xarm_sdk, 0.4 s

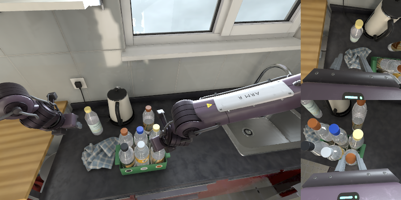R 428 -36 1000, 37 19 -91, 47 -88 0, 31. L 479 341 1041, 42 6 -90, 16 -99 0, 52. Base. Head 0 44. Camera 138 2 1530, 72 0 -69, 0 -100 0
right.set_servo_cartesian([428.0, -36.4, 1000.2, 179.9, -24.7, 27.8])
right.set_gripper_position(240)
left.set_servo_cartesian([478.8, 341.1, 1041.4, 179.7, -25.2, 9.3])
left.set_gripper_position(400)
base.move(0.0, 0.0, 0.0)
head.move(0.0, 43.5)

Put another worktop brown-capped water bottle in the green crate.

right.set_servo_cartesian([427.9, -36.8, 998.7, 180.0, -24.5, 27.8])
right.set_gripper_position(423)
left.set_servo_cartesian([478.9, 341.1, 1041.1, 179.7, -25.2, 9.2])
base.move(0.0, -0.1, 0.0)
head.move(0.1, 43.5)
